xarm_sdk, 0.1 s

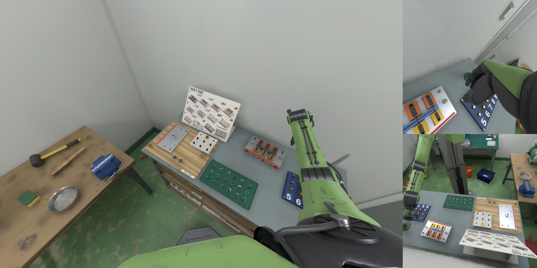R 471 -595 223, 2 2 -100, -30 -95 -3, 21, tips 15 29 124, 24 65 125, 6 65 125, -10 40 66. Base. Camera 126 -12 825, 63 -10 -77, -15 -99 0
arm.set_servo_cartesian([471.0, -594.5, 223.1, -178.4, -0.6, -17.7])
arm.set_gripper_position(184)
arm.move_thumb(14.7, 28.9, 124.5)
arm.move_index(23.9, 65.0, 125.4)
arm.move_middle(6.4, 64.6, 125.3)
arm.move_ring(-9.8, 40.2, 66.3)
base.move(0.0, 0.0, 0.0)

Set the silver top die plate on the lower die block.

arm.set_servo_cartesian([451.0, -579.3, 201.9, -177.6, 0.6, -27.2])
arm.set_gripper_position(185)
arm.move_thumb(14.5, 29.0, 124.5)
arm.move_index(23.6, 65.3, 125.3)
arm.move_middle(6.6, 65.1, 125.1)
arm.move_ring(-9.9, 40.2, 66.4)
